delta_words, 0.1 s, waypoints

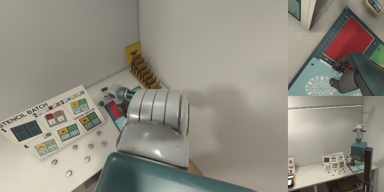R -129 751 324, 45 68 -58, -37 73 58, 12, tips 15 33 124, 24 61 125, 6 61 125, -10 40 62, -22 40 56. Base. Head -77 57. Camera 785, 0 84 55, 100 0 0

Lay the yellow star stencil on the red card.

R right 0 tipleft 1 open 1t499500500i500499501m500501501r500500502l501499504 B500500500 E498498
